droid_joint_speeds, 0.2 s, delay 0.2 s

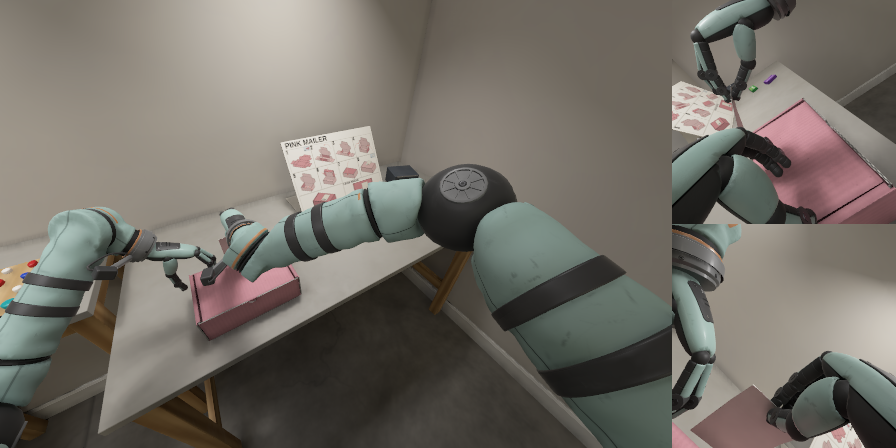R joints 117 12 -101 80 39 -57 125, 566 225 205, 49 30 -82, 70 42 57, 0, tips 12 34 103, 17 42 104, 3 44 105. L joints 36 49 4 94 122 -115 12, 501 309 125, -15 -15 -98, -61 79 -3, 46, tips 13 -10 105, 18 -69 105, 3 -68 105. Torso joints 211. Base. Camera 173 1 544, 78 -2 -62, -2 -100 1

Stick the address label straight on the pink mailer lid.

[-0.04, -0.12, 0.01, -0.08, 0.13, -0.25, 0.09, 1.00, 0.000, 0.000, 0.000, 0.000, 0.000, 0.000, 0.000, 0.000, 0.000, 0.00, 0.00, 0.00, 0.00, 0.00, 0.00, 0.00, 0.43, 0.000, 0.000, 0.000, 0.000, 0.000, 0.000, 0.000, 0.000, 0.000, 0.000, 0.000, 0.000, 0.00]
